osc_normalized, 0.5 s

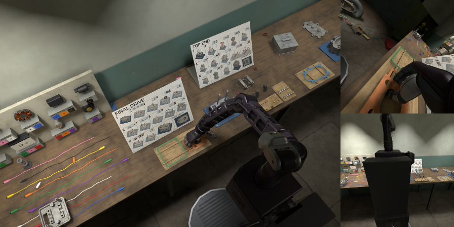R 450 -3 19, 0 0 -100, 2 100 0, 25, tips 13 20 105, 18 58 106, 3 59 105, -10 59 102, -23 61 92. Base. Camera 8 327 1407, 43 -20 -88, -51 -86 -5

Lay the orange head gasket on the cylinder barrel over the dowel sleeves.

[0.000, 0.000, 0.000, 0.000, 0.000, 0.000, 0.68, 0.002, 0.026, -0.005, 0.001, -0.031, -0.006, 0.000, -0.025, -0.001, 0.000, -0.054, 0.000, -0.001, -0.055, 0.000, 0.000, 0.000, 0.000]
